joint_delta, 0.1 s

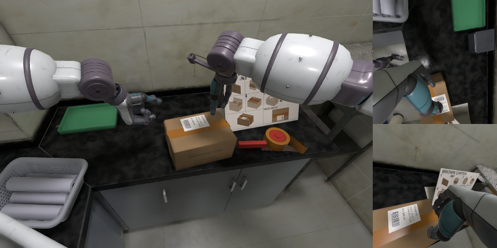R joints 102 19 -90 97 60 -88 88, 699 105 252, -20 4 -98, 97 -15 -20, 52, tips 21 21 153, 31 95 155, 5 93 155. L joints 124 81 -122 129 72 -51 -163, 596 324 250, 75 -50 -43, 33 -27 90, 31, tips 21 -22 153, 22 -93 154, 9 -54 93. Torso joints 525. Base. Head 20 46. Camera 158 28 701, 65 24 -72, 35 -94 0

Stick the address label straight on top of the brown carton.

R516533506503521504467499t501501501i500500500m500500500 L499499499499500501500499t500499499i500501500m500500500 B500500500
